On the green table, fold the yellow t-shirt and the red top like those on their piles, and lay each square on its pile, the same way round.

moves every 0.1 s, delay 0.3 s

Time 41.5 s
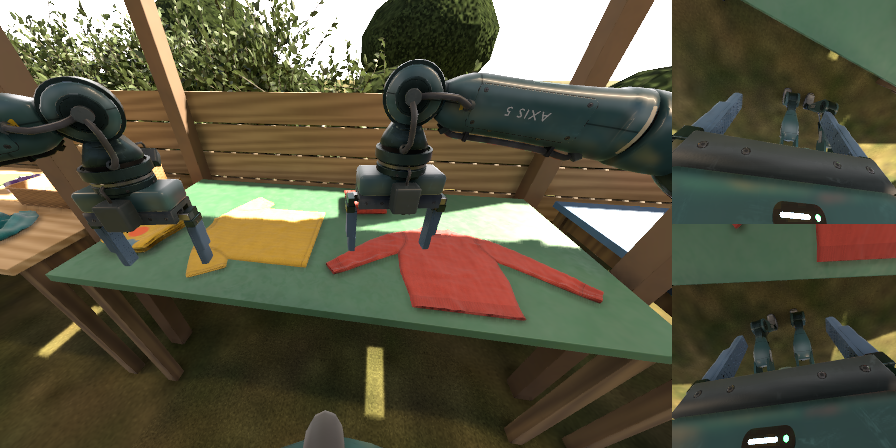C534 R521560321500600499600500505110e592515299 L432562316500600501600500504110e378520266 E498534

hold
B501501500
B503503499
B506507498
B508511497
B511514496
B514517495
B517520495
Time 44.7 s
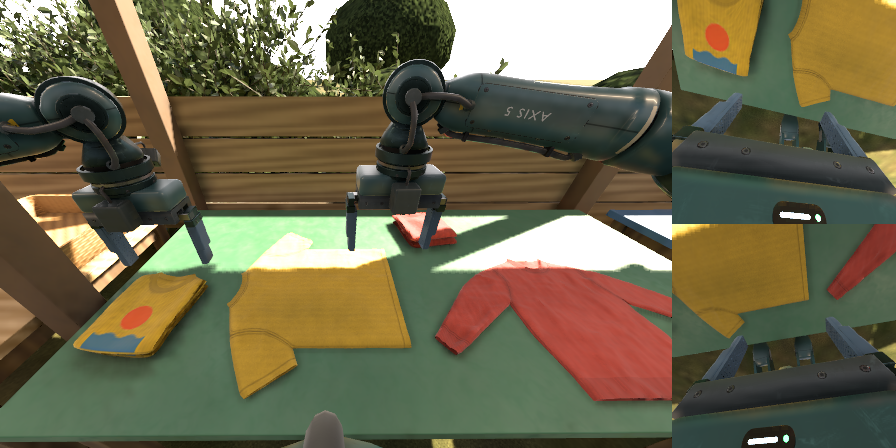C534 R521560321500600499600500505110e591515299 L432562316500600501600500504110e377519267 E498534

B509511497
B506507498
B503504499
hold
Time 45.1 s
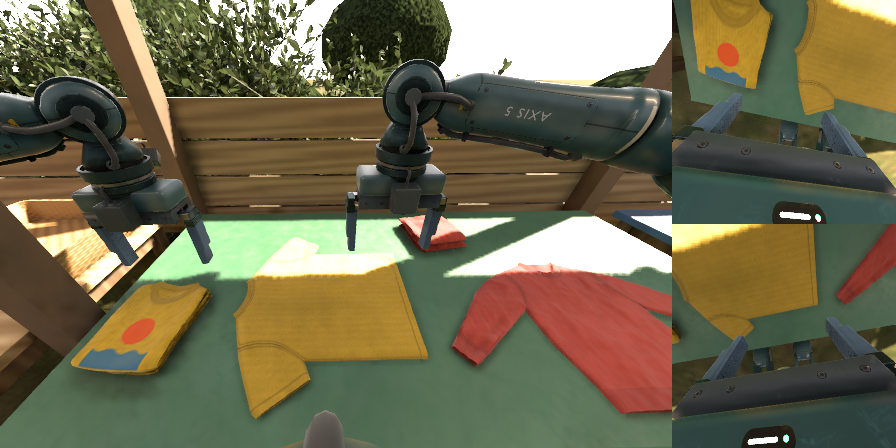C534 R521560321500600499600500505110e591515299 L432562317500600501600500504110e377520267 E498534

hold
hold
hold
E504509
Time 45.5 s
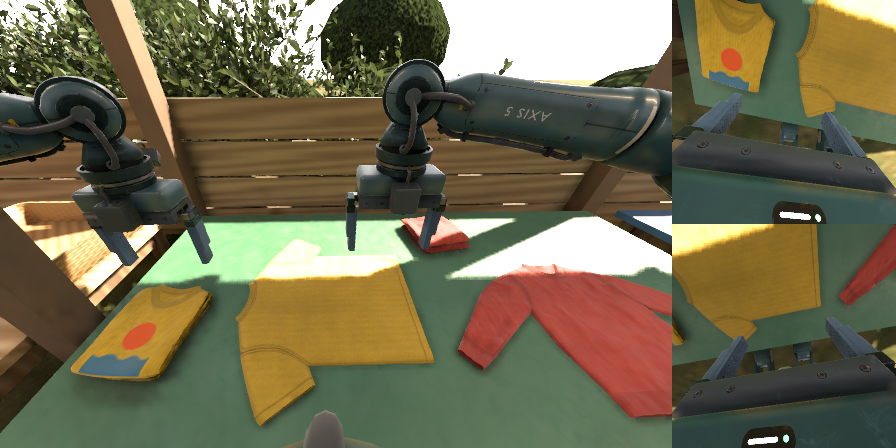C534 R521560321500600499600500505110e592515299 L432562317500600501600500504110e378520266 E498534

E516531
E531558
E540575
E538571
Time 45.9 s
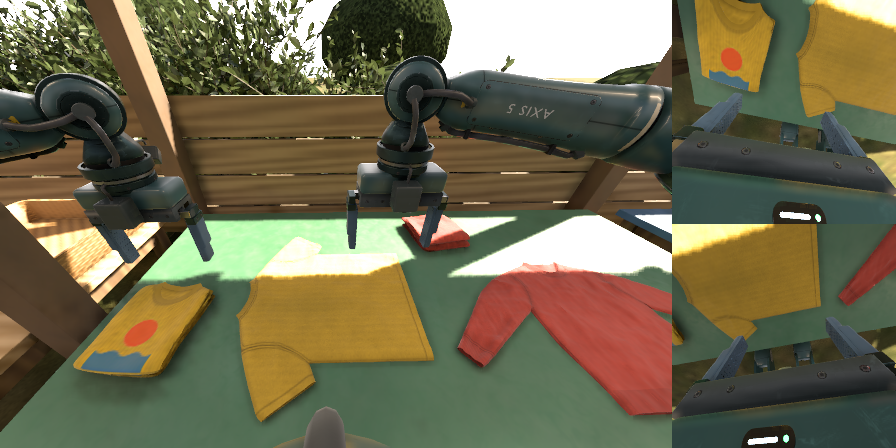C538 R524559321500600499600500501110e594514296 L435561319500600501600500501110e379518271 E500538

E525547
hold
hold
hold
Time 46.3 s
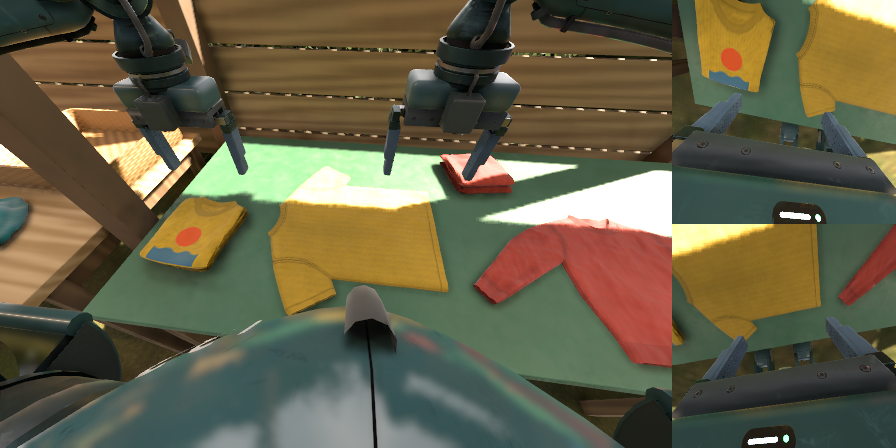C553 R537553320500600499599500488110e603509285 L448555331500600501599500487110e386513290 E508553

hold
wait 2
R504505496502500500496 L506504494500500500496
R508511493503500499491 L512508488501500500491
R510514491504500499500 L515510485
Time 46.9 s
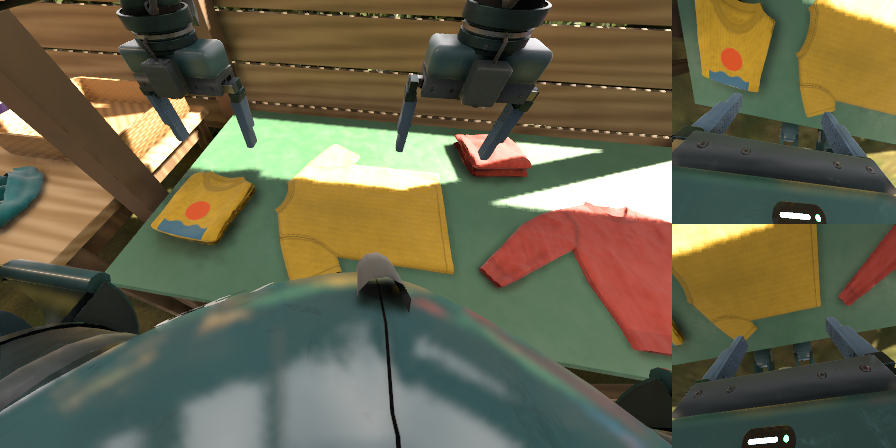C554 R538553320500600499599500486110e604508284 L450555332500600501599500486110e387512292 E509554

R510515491505500500494 L515511485501500500494
R510517491505500500500 L515513484501500500500
R511518491505501499492 L517515483501500499493
R512520490506501499500 L518518482501501499500
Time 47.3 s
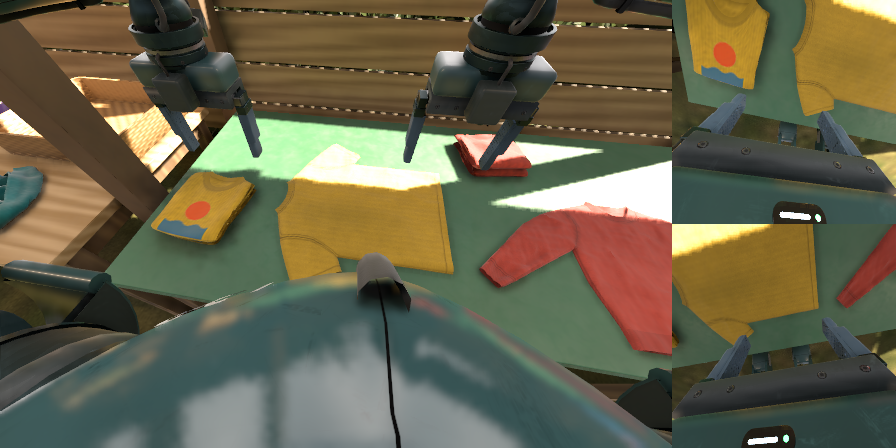C554 R542558316501600505599500486095e609511281 L455559326500600502599500486095e388512294 E509554

R513523489507500499492 L518519481502501500492
R512525489507500499500 L519521480502500500500e510498509
R512526489507500499491 L519524480502500499491e512498510
R512528490508501498500 L519526481502500499500
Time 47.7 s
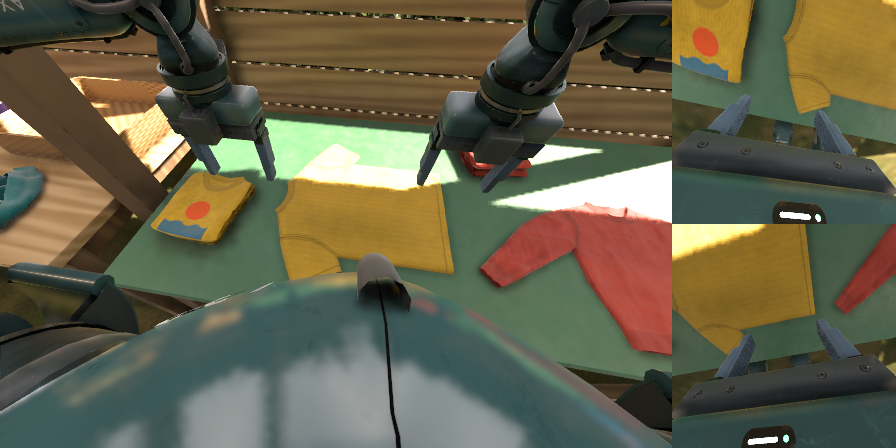C554 R547566313502599513599500485083e616515275 L462565319501600504599500485085e391513297 E509554

R510529491509501498490e511511489 L518528482502500500491
R508530492508500499500 L517529483
R507530493508500499496 L515529484502501499495
R506530493507500499500 L514529486
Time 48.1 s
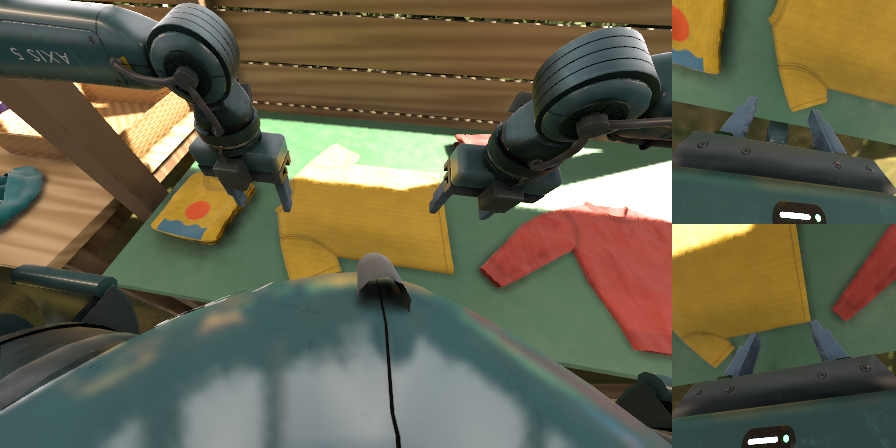C554 R552578308504597525599500485066e621521270 L471576311501600508599500485068e398512303 E509554

R504528496505500499500 L512529488502500499497
R502517499503500499500 L511529490
L508527492501500500500e518511512
R500500500 L505516495501500500500
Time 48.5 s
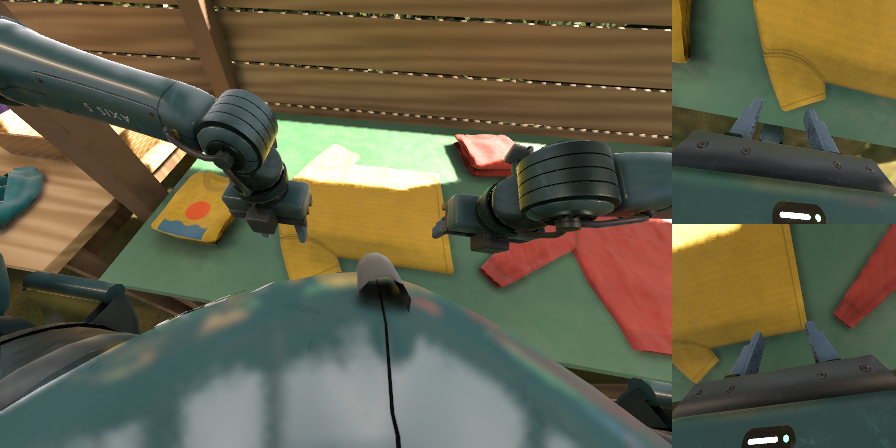C554 R555591305505593535599500485057e624528268 L477589305502599510599500484055e406517310 E509554

R500500500500500500497
hold
hold
L500500500
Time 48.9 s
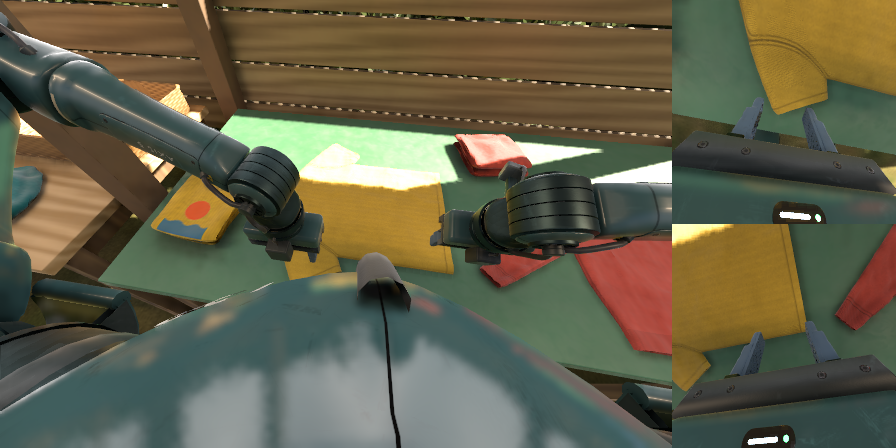C554 R555594305506593537599500485057e624529268 L481598302502599512599500485055e411520313 E509554

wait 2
R500505500 L500505499
R501512499499500500503 L501510498
R501517499 L502513498
R501520499 L503515497500500500503
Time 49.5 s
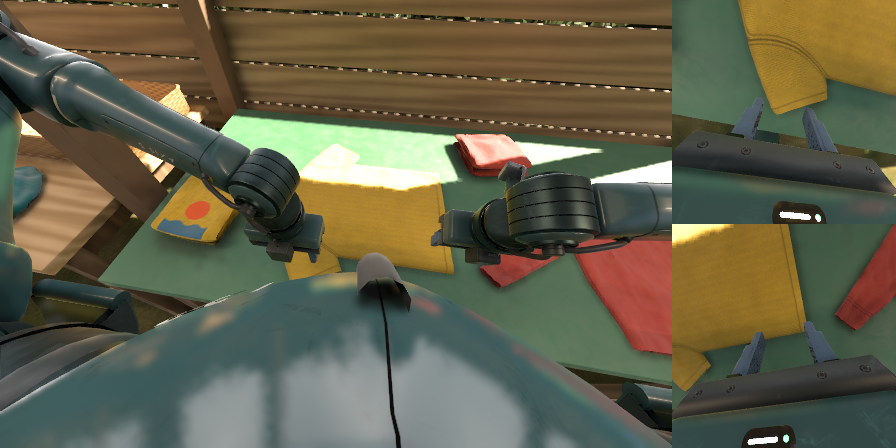C554 R555594305506593537599500485054e624530268 L481598302502599512599500485055e411520314 E509554

R501523498499500501500e500508501 L503518496
R502524498 L502520496500500500504
R502522498499500500500 L502519497
R501521498499500500503 L503517497
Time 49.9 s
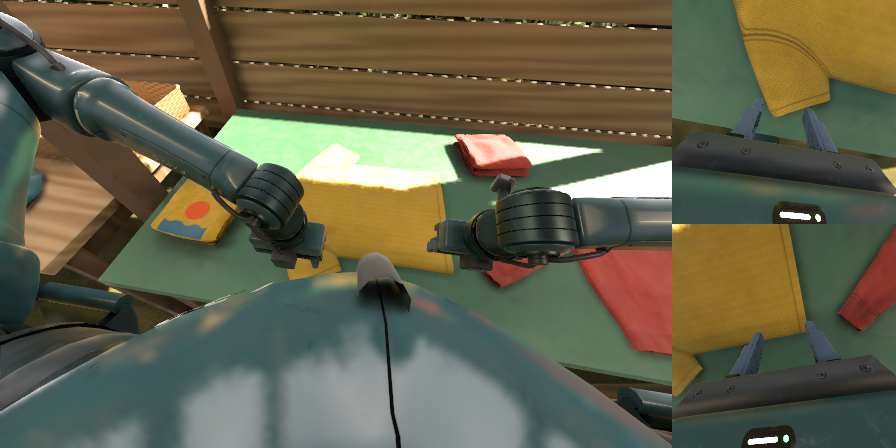C554 R555603304506593536599500484057e624534269 L482606300502599512599500485058e415525316 E509554

R501518499499500500500 L503514497
R501514499499500500500 L501511497500501500500
L500506499
R500502499
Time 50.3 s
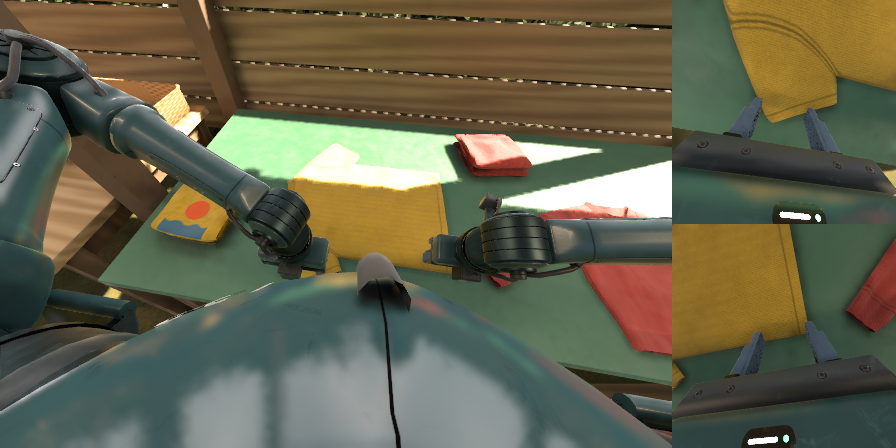C554 R556612303505594534599500485061e623538269 L483612299502599512599500485060e418530318 E509554

R500500500
hold
hold
hold
R500500500 L500500500
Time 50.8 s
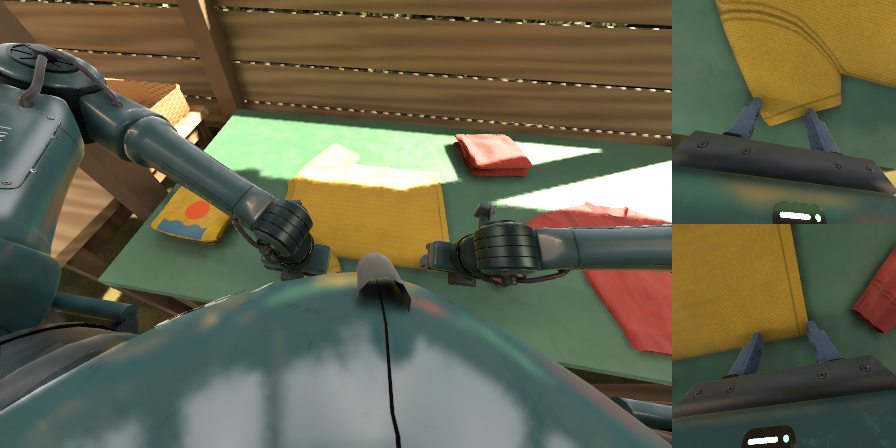C554 R556614303505594534599500485060e623539269 L483615299502599512599500484060e418532318 E509554

R500501500 L500501500
R500502501 L500503500
R500503501 L500503500
R500503501 L500503500
R500502501 L500503500
R500502501 L500502500
R500502501 L500502500
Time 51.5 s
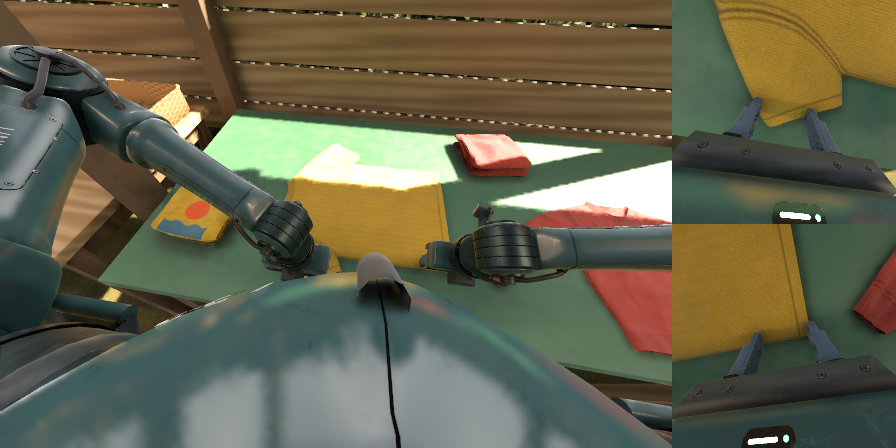C554 R556615303505594534599500484060e623540270 L483616299502599512599500484060e418532318 E509554

R500502501 L500503501
R501502501 L500503501
R501502501
hold
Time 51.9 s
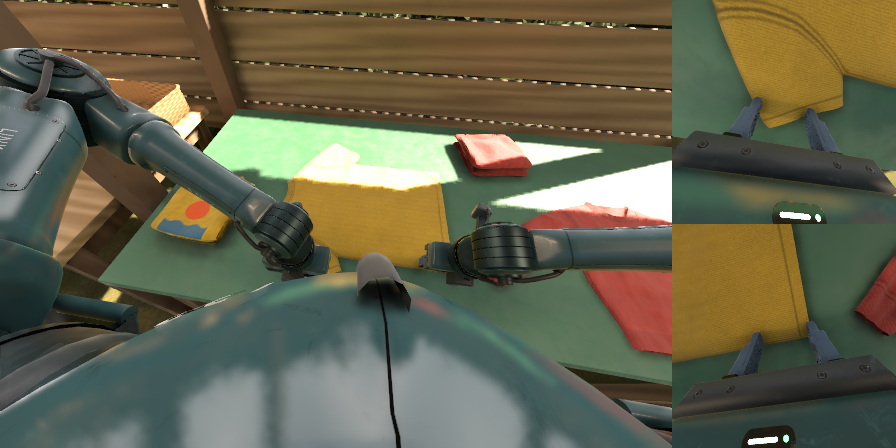C554 R556616304505594534599500484060e623540270 L483616299502599512599500484059e418533318 E509554

R500501500500500500497
R500502500
hold
hold
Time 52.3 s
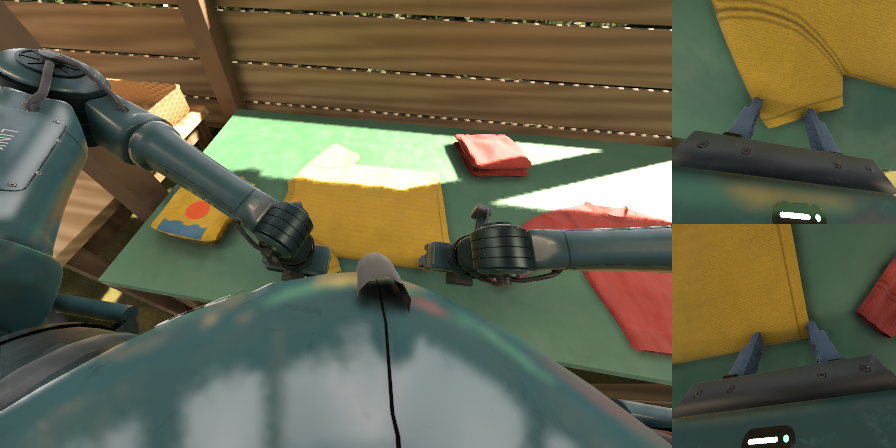C554 R556617304505594534599500484060e623540270 L483616299502599512599500484059e418533318 E509554

R500502501 L500502500
hold
R500502500500500500503
hold
R500502500
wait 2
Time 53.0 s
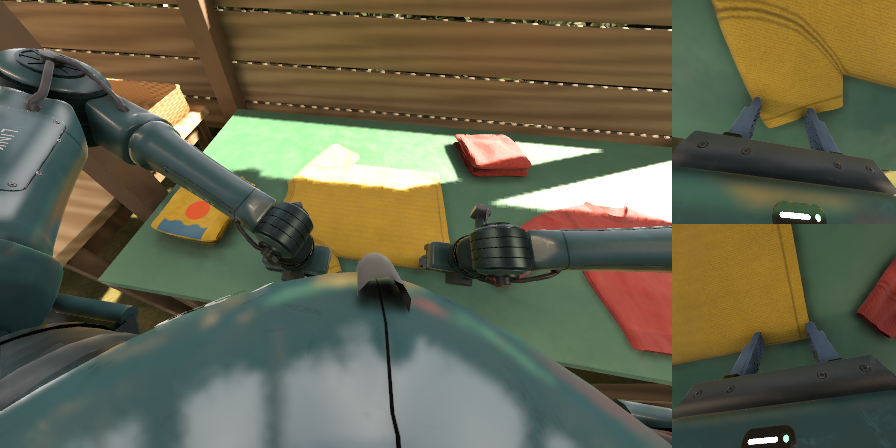C554 R556617304506594534599500485060e623540270 L483616299502599512599500484059e418533318 E509554

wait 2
L500503500
hold
R500503500499500500493 L500503500500500500494
R499503501
R498503501500500500492 L500502500500499500493
R498502500
R498502500499500501493 L499503500500500500493
R497503500
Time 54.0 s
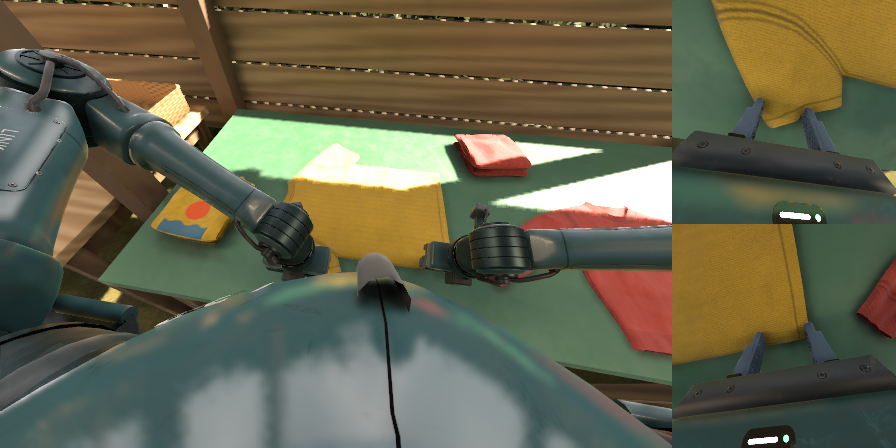C554 R556617305506594534599500485050e622541271 L483616299502599512599500484050e418533318 E509554

R498503500500500500494 L499503500500500501494
R497503500
R498503500499500500494 L500503500499500500493
R497503500
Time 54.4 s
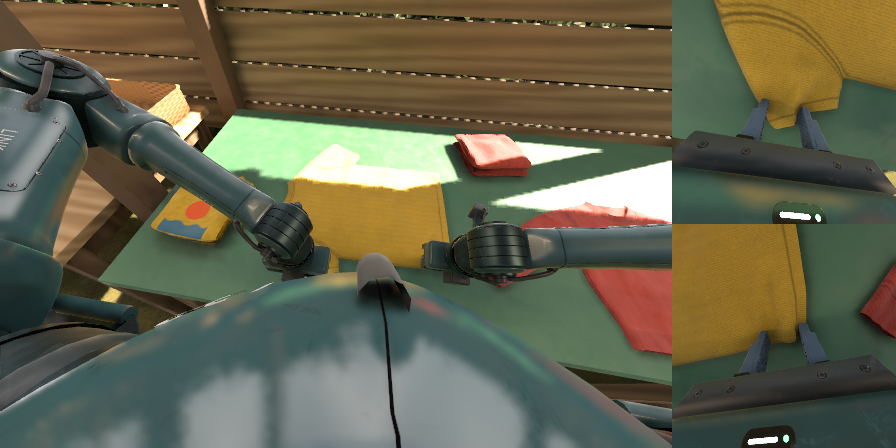C554 R555617305505594534599500485038e622541271 L483616299502599513599500484038e418533318 E509554

R497502501500500500493 L499502500500500500494
hold
R498503500500500500494 L499503500500500501494
R498503500
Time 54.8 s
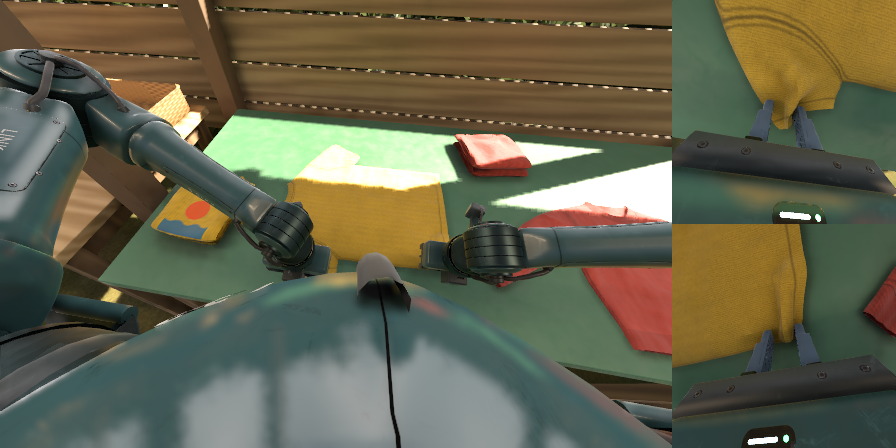C554 R554617305505594534599500485026e621541273 L483616299502599512599500484026e418533318 E509554

R498503500499500500494 L500503500500500500493
R497503500
R498503500499500501496 L499503500499500500496
R498503501
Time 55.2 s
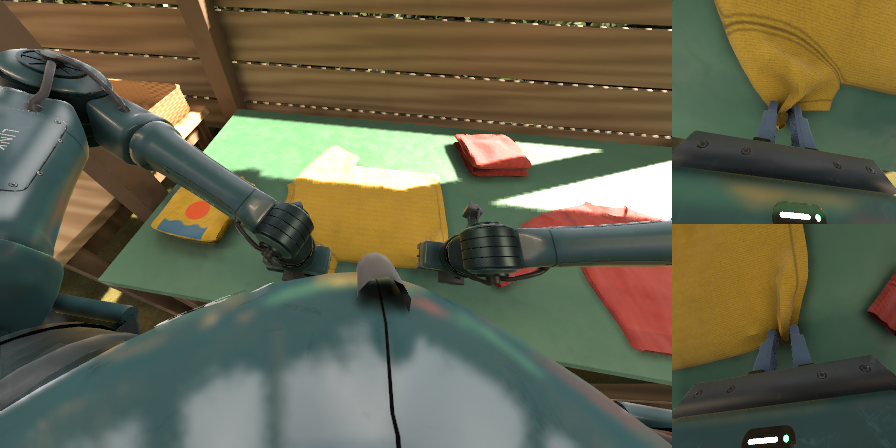C554 R553617305506594534599500485014e620541274 L483616299502599513599500484015e419533318 E509554

R498503501500501500500
R497503501500501500495
hold
hold
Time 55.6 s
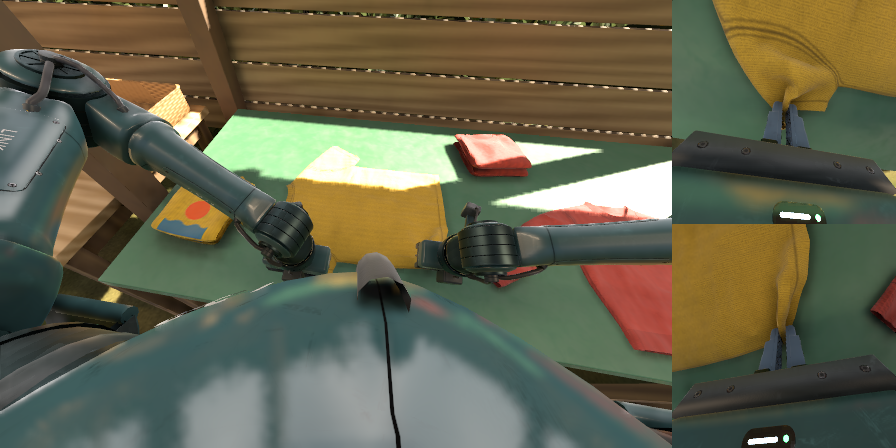C554 R552617305505594534599500485008e619541275 L483616299502599512599500484008e418533318 E509554

R500502500
L499502500
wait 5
R500500500498500500500 L499497500
R500497500496499500500 L500492501498500501500
R500495501495500501500 L500489502498500501495
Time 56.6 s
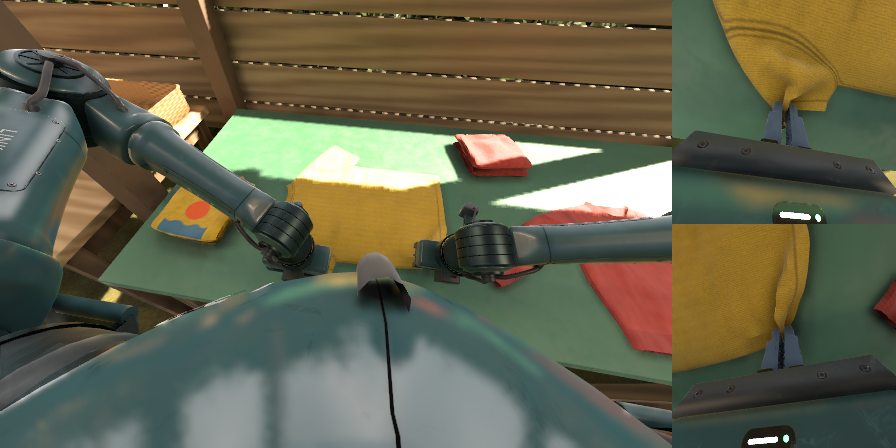C554 R551617305505594534599500484004e619542275 L483616299502599512599500484007e418533318 E509554

R501494502495500501500 L501487503498499500500
R501494502496500501500 L500487503497500500500
R500493503496500500500 L501487505497500501500
R500493503495500500500 L501487506498500501500
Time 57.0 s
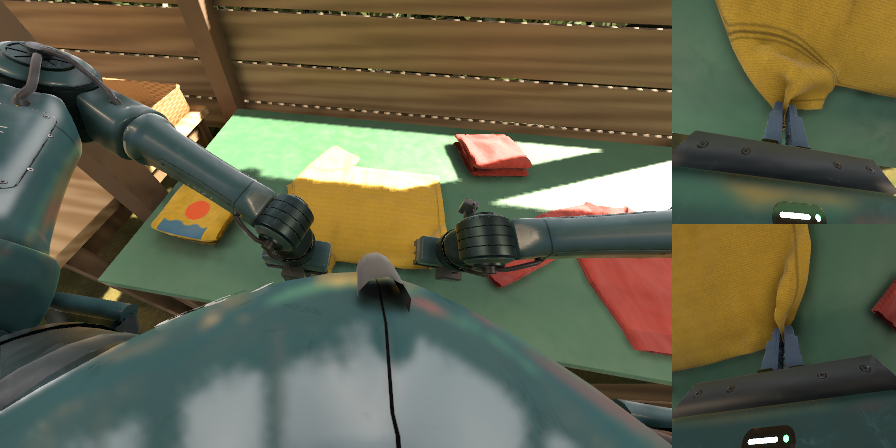C554 R551616305504596528599500484004e619539275 L483613299501600510599500484004e417530317 E509554

R501493503494500501500 L501487507498500501500
R502493504494500501500 L502486509497500500500
R501493505494500501500 L502486511497500500500
R501493506494500501500 L502486513497499500500
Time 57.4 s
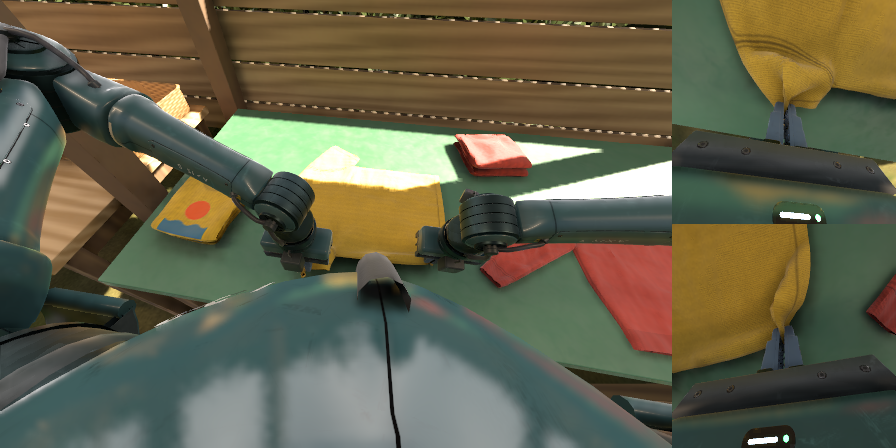C554 R552613306504598521599500485004e619537275 L483607302501600506599500484004e415526316 E509554

R502493507494500501500 L502487514497500501500
R502493508494500501500 L503487517497500501500
R502493509493500501500 L503487519497500501500
R502493510493500501500 L503488521497500500500e502492499
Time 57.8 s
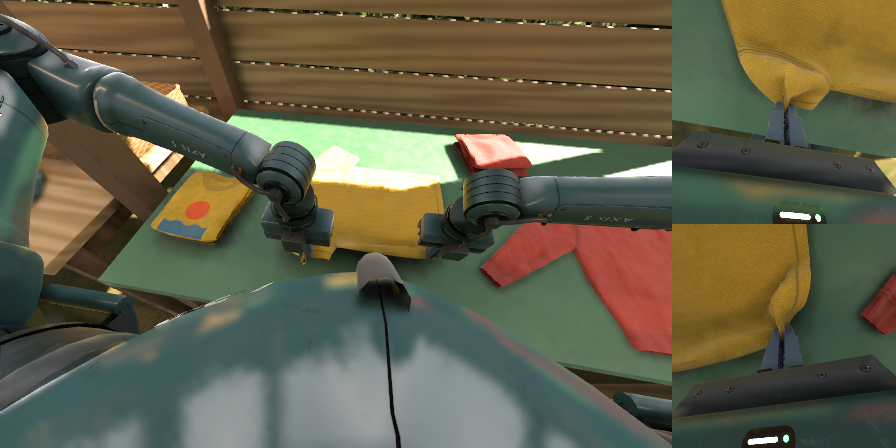C554 R552609309502599512599500484004e619534276 L484601307500600501599500485004e414523315 E509554

R502493511493500501500 L504489522496500500500e503494500
R502494511493500501500 L504491524496500501500
R502496512492500501500 L504492526497500501500
R503497513492500501500 L505494527497499501500
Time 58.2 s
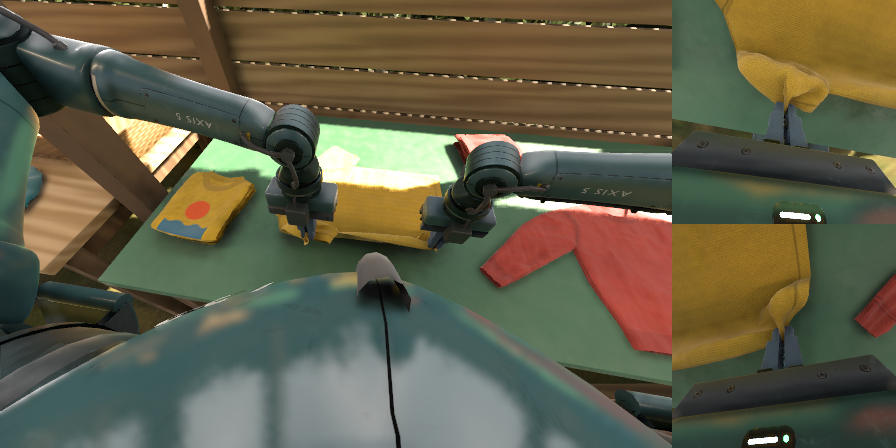C554 R553606313500600502599500484004e617533278 L485595315500600496599500484004e414520315 E509554

R503498513492500501500 L505496527497499501500
R503499513492500501500 L505499527496500500500
R503499513493500501500 L504501527496500500500
R503500513493500501500 L504503527497500501500
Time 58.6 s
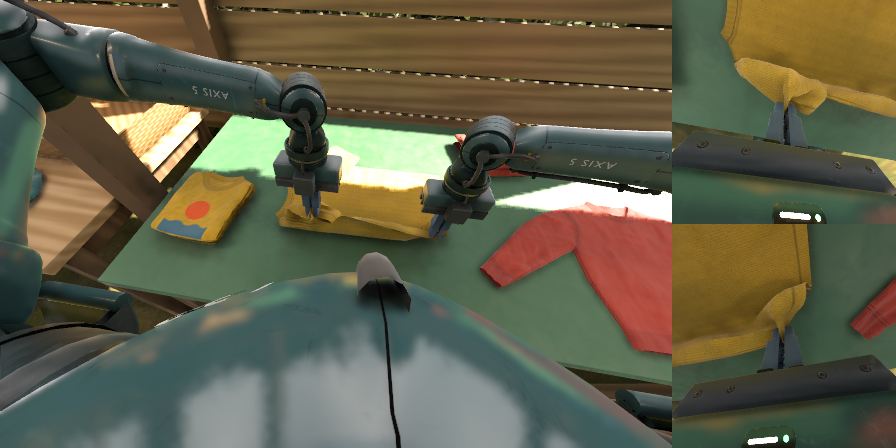C554 R554604318498599490599500484004e614533281 L487591326498599490599500485004e418521317 E509554

R503501512492500501500e488499511 L504504526497500501500
R503503512492500501500e487501512 L504507525497500501500e516506505
R503503512493500500500 L503508523497500500500e516506505
R503505510493500501500 L503510521497500500500e517508505
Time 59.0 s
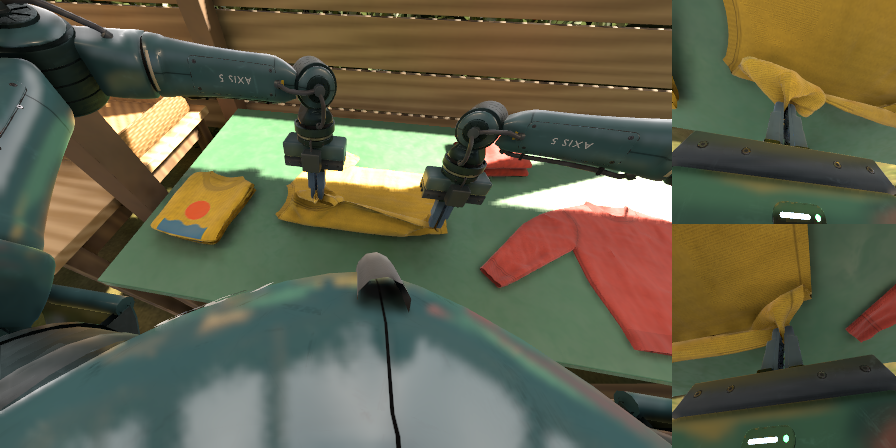C554 R555604324496598478599500484004e609533286 L489592338497599484599500485004e424525319 E509554

R502506509493500501500 L503511519497500501500
R502505508494499501500 L503512517497500501500
R502506507494499501500 L503512515497500501500
R501506506494500500500 L502513513
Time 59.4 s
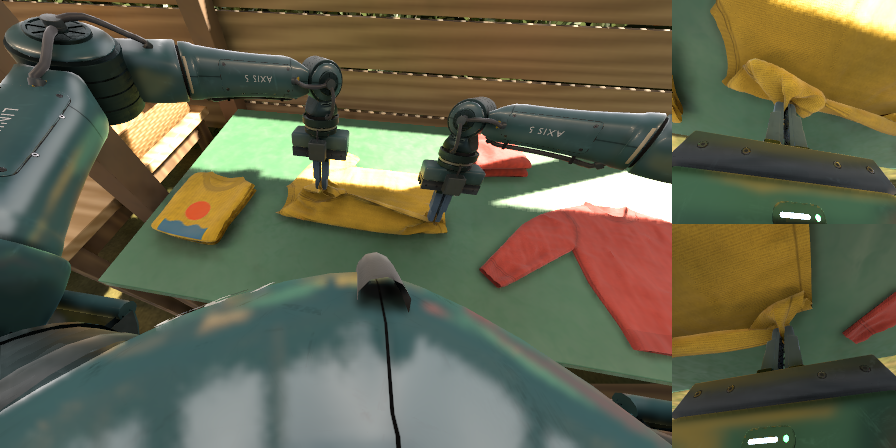C554 R556606329495594467599500484004e604536290 L491596348497598478599500485004e432528321 E509554

R501506505494500500500 L501513512498500500500
R501507504495500501500 L501513510497500500500
R501507504495500501500 L502512508498500501500
R501506503495500500500 L501512506498500501500
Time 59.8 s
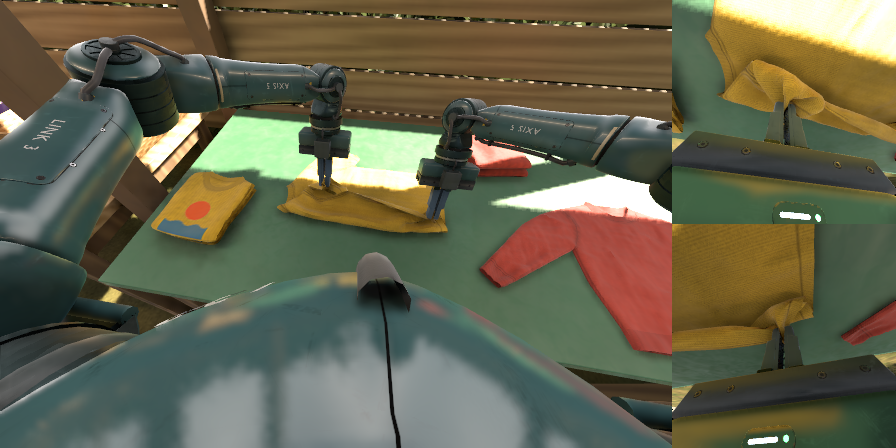C554 R557608332494591458599499485004e598539294 L492602354495597474599501485004e439534322 E509554

R501506501495500500500 L500513505
R501506501495500501500 L500513504498500500500
R500506501496500501500 L500512503498500501500
R500507501496500500500 L501512502498500501500
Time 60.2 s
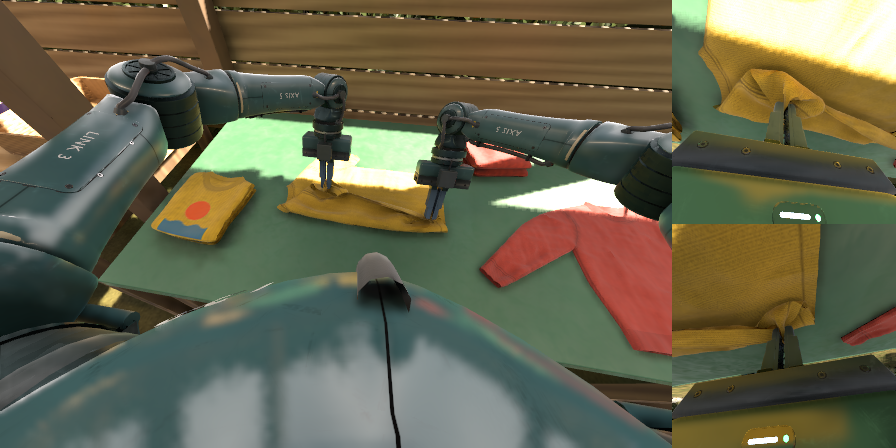C554 R557611333493587451599499485004e594543296 L492607358495595470599500485004e444538322 E509554

R501506501496500500500 L500511501
L500507500499500500500
hold
hold
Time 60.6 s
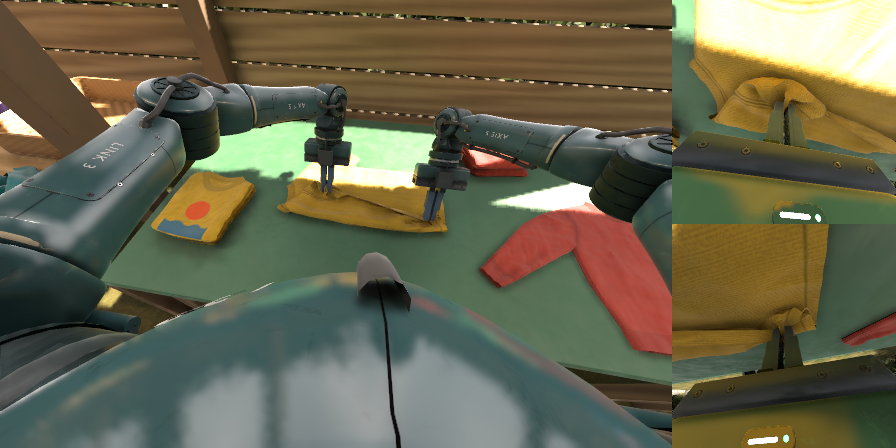C554 R557614334492583445599500485004e589546298 L492612359494594467599501485004e449542322 E509554

R500501500
hold
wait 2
R500501500
hold
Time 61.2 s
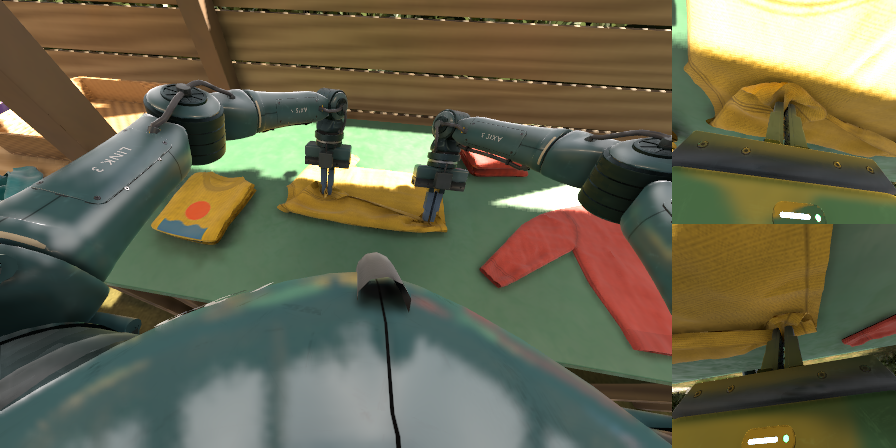C554 R557615334492583444599500485004e589546298 L492613359494594467599500485004e449543322 E509554

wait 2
R500498497501499500500 L499497496501499500500
R500495494503499499500 L498493491
R500493492504500499500 L498490489501500500500
R499492492505501500500 L498490488502500500500
R499492492505500500500 L498490487502500499500
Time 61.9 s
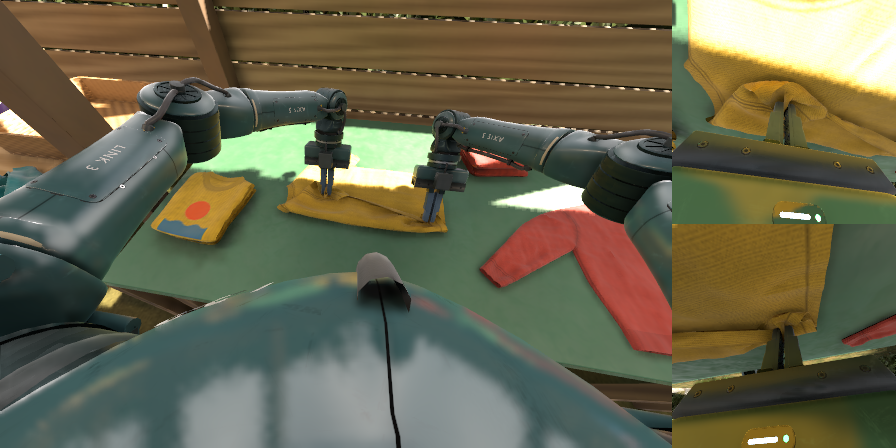C554 R557614333493584446599499486004e592545297 L492612357495594468599501485004e445541322 E509554

R499492490505500499500 L498490486502500499500
R498493490506500499500 L498490484502500500500
R499494490506500499500 L498490483502500500500
R499495489506500499500 L497491481502500499500
